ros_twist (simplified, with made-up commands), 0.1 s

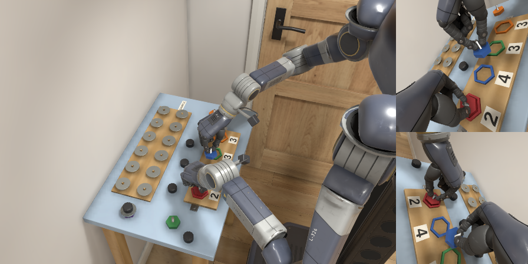R 445 -19 85, 2 2 -100, 74 67 3, 0, tips 15 38 125, 16 55 126, 6 45 63, -10 42 56, -22 41 51. L 444 106 42, 2 -3 -100, -79 62 -4, 2, tips 15 -34 124, 16 -58 126, 6 -45 63, -10 -42 56, -22 -42 51. Base. Camera 257 710 935, 21 -67 -72, -95 -30 0

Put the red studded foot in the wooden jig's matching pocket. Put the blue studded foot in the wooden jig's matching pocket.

right_twist: {linear: {x: 0.000, y: 0.000, z: 0.000}, angular: {x: 0.00, y: 0.00, z: 0.00}}
right_gripper: {position: 0.000}
right_thumb: {thumb_x: 0.000, thumb_y: 0.000, thumb_z: 0.000}
right_index: {index_x: 0.000, index_y: 0.000, index_z: 0.000}
right_middle: {middle_x: 0.000, middle_y: 0.000, middle_z: 0.000}
right_ring: {ring_x: 0.000, ring_y: 0.000, ring_z: 0.000}
right_little: {little_x: 0.000, little_y: 0.000, little_z: 0.000}
left_twist: {linear: {x: 0.000, y: 0.000, z: 0.000}, angular: {x: 0.00, y: 0.00, z: 0.00}}
left_gripper: {position: 0.008}
left_thumb: {thumb_x: 0.000, thumb_y: -0.021, thumb_z: -0.001}
left_index: {index_x: 0.000, index_y: 0.000, index_z: 0.000}
left_middle: {middle_x: 0.000, middle_y: -0.010, middle_z: 0.020}
left_ring: {ring_x: 0.000, ring_y: 0.000, ring_z: 0.040}
left_little: {little_x: 0.002, little_y: 0.022, little_z: 0.024}
cmd_vel: {linear: {x: 0.000, y: 0.000}, angular: {z: 0.00}}
